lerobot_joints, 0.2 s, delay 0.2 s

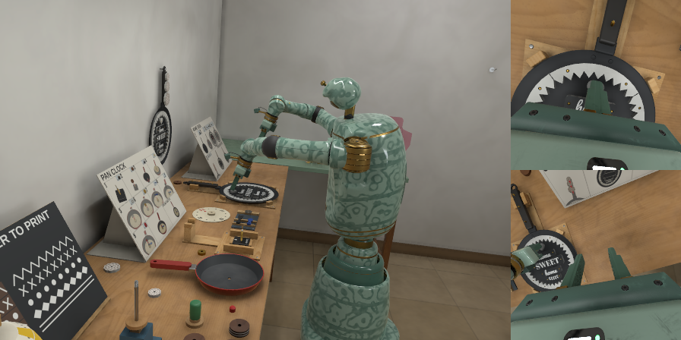R joints 120 72 -92 119 -128 106 19, 504 -346 215, 34 -3 -94, -10 -99 0, 44. L joints 101 -14 -108 58 -126 82 54, 589 -111 32, 33 0 -94, 1 -100 0, 0. Torso joints 224. Base. Camera 307 1622 631, 10 -96 -28, -99 -13 8
{"right_j1.pos": 120.0, "right_j2.pos": 72.0, "right_j3.pos": -91.6, "right_j4.pos": 118.8, "right_j5.pos": -128.1, "right_j6.pos": 106.4, "right_j7.pos": 18.8, "right_grip.pos": 40, "left_j1.pos": 101.2, "left_j2.pos": -13.7, "left_j3.pos": -107.7, "left_j4.pos": 57.6, "left_j5.pos": -125.6, "left_j6.pos": 81.9, "left_j7.pos": 53.9, "left_grip.pos": 0, "t1.pos": 223.7, "forward.pos": 0.0, "left.pos": 0.0, "turn_left.pos": 0.0}

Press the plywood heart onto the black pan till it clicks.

{"right_j1.pos": 120.0, "right_j2.pos": 72.0, "right_j3.pos": -91.6, "right_j4.pos": 118.9, "right_j5.pos": -128.1, "right_j6.pos": 106.4, "right_j7.pos": 18.8, "right_grip.pos": 40, "left_j1.pos": 101.7, "left_j2.pos": -13.6, "left_j3.pos": -107.5, "left_j4.pos": 57.9, "left_j5.pos": -125.4, "left_j6.pos": 82.3, "left_j7.pos": 53.9, "left_grip.pos": 36, "t1.pos": 223.9, "forward.pos": -0.1, "left.pos": 0.1, "turn_left.pos": 0.0}
